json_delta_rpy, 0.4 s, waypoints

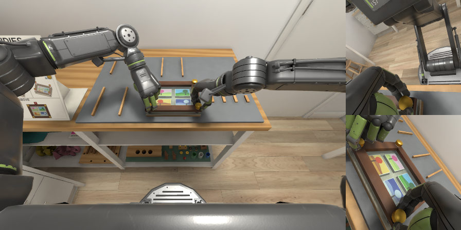R 423 -105 69, -1 0 -100, 86 51 -1, 16, tips 17 34 123, 24 66 125, 7 62 124, -10 43 56, -22 42 51. L 425 96 70, -1 0 -100, 83 56 -1, 17, tips 16 -33 123, 23 -65 125, 5 -65 125, -10 -43 56, -22 -42 51. Base. Head 0 54. Camera 97 -1 456, 59 0 -81, 0 -100 0

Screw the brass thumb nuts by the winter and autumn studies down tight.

{"right": {"position": {"x": 0.9, "y": 0.8, "z": 0.8}, "rotation": {"roll": -0.4, "pitch": 0.0, "yaw": -0.5}, "grip": 0.21, "thumb": {"thumb_x": -0.2, "thumb_y": -3.7, "thumb_z": 0.2}, "index": {"index_x": 0.1, "index_y": 3.9, "index_z": 0.1}, "middle": {"middle_x": -0.3, "middle_y": 3.1, "middle_z": 0.0}, "ring": {"ring_x": -0.4, "ring_y": -0.5, "ring_z": -0.4}, "little": {"little_x": 0.6, "little_y": -0.8, "little_z": 0.6}}, "left": {"position": {"x": -0.5, "y": -1.5, "z": 0.9}, "rotation": {"roll": 0.0, "pitch": 0.1, "yaw": -0.5}, "grip": 0.22, "thumb": {"thumb_x": 0.1, "thumb_y": 3.8, "thumb_z": 0.1}, "index": {"index_x": 0.1, "index_y": -3.1, "index_z": 0.0}, "middle": {"middle_x": -0.4, "middle_y": -3.9, "middle_z": 0.1}, "ring": {"ring_x": -0.3, "ring_y": -0.2, "ring_z": 0.7}, "little": {"little_x": 0.4, "little_y": -0.1, "little_z": -0.1}}, "head": {"pan": 0.1, "tilt": 0.0}}
